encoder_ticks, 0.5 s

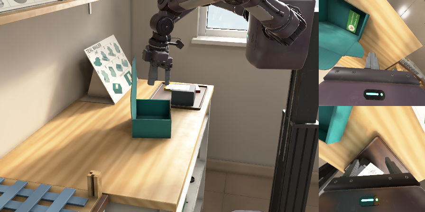R joints 105 48 -123 98 -67 7 100, 489 -266 985, 0 0 -100, 62 -79 0, 80. L joints 127 37 -126 104 -67 16 -4, 524 193 1122, 16 1 -99, -38 92 -5, 0. Torso joints 833. Base. Camera 482 1500 1534, 1 -93 -36, -100 -1 2
3240,2593,652,3164,1285,2126,3191,80,3492,2470,611,3234,1288,2230,2001,0,833,0,0,2048

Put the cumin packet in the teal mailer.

3290,2783,589,3160,1273,2109,2825,80,3493,2470,610,3237,1296,2226,1969,0,833,0,0,2048
